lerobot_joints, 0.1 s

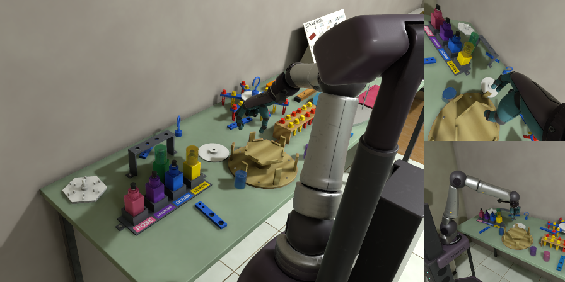R joints 62 24 16 91 36 59 -89, 453 -289 173, 1 3 -100, 92 40 2, 53, tips 15 13 124, 23 81 125, 6 81 125, -10 40 66, -21 39 60. Torso joints 605. Base. Camera -188 667 880, 53 -63 -56, -74 -67 5
{"j1.pos": 62.3, "j2.pos": 24.0, "j3.pos": 15.6, "j4.pos": 91.0, "j5.pos": 35.7, "j6.pos": 59.0, "j7.pos": -88.6, "grip.pos": 55, "thumb_x.pos": 14.6, "thumb_y.pos": 12.7, "thumb_z.pos": 124.0, "index_x.pos": 23.4, "index_y.pos": 80.8, "index_z.pos": 125.3, "middle_x.pos": 5.8, "middle_y.pos": 81.0, "middle_z.pos": 125.0, "ring_x.pos": -9.7, "ring_y.pos": 40.2, "ring_z.pos": 65.9, "little_x.pos": -21.0, "little_y.pos": 38.7, "little_z.pos": 59.9, "t1.pos": 605.5, "forward.pos": 0.0, "left.pos": 0.0, "turn_left.pos": 0.0}

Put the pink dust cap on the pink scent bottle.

{"j1.pos": 67.1, "j2.pos": 28.6, "j3.pos": 12.1, "j4.pos": 84.0, "j5.pos": 35.1, "j6.pos": 62.3, "j7.pos": -89.2, "grip.pos": 55, "thumb_x.pos": 14.4, "thumb_y.pos": 12.3, "thumb_z.pos": 124.0, "index_x.pos": 23.4, "index_y.pos": 80.6, "index_z.pos": 125.3, "middle_x.pos": 5.8, "middle_y.pos": 80.8, "middle_z.pos": 124.9, "ring_x.pos": -9.8, "ring_y.pos": 40.3, "ring_z.pos": 65.8, "little_x.pos": -21.0, "little_y.pos": 38.6, "little_z.pos": 59.8, "t1.pos": 605.5, "forward.pos": 0.0, "left.pos": 0.0, "turn_left.pos": 0.0}
